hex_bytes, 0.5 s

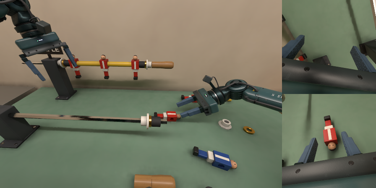R 176 313 357, -87 50 4, 4 -1 100, 57. L -319 153 404, 22 98 4, -63 17 -76, 110. Base. Head 4 33. Camera 373, 0 55 84, 100 0 0

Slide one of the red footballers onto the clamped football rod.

70F80498481881D7F47B6800800800800800800000800800800800800
